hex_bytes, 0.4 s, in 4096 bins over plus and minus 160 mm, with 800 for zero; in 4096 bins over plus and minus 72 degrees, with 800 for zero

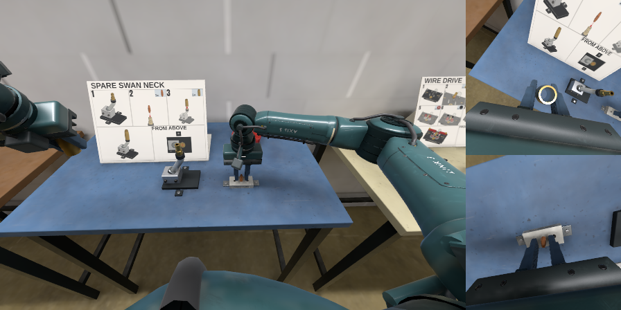R 29 416 378, 1 100 -1, -100 1 -3, 22. L -358 224 297, -16 84 51, 95 0 30, 26. Base. Head -13 41. Camera 453, 0 65 76, 100 0 0

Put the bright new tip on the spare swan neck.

8088048218027FB7F8CDB800800800800800800FFF800800800800800
